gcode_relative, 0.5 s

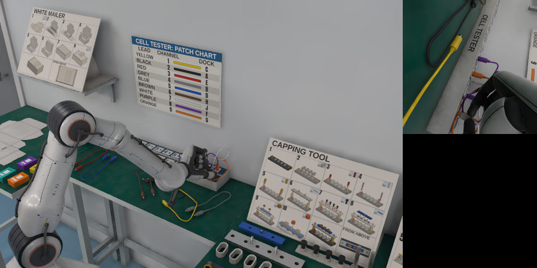R 676 -338 69, 62 -68 -40, 74 67 0, 0, tips 24 52 154, 26 79 157, 9 64 89, -15 62 79, -31 60 72. Base. Camera -620 -691 983, 83 26 -49, 29 -96 -1

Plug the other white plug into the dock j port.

G91 G1 X-4.3 Y3.1 Z-1.4 A0.8 B-0.6 C-0.5 S0.0
M100 (thumb) 0.8 5.2 -2.9
M100 (index) 1.0 -5.5 -3.5
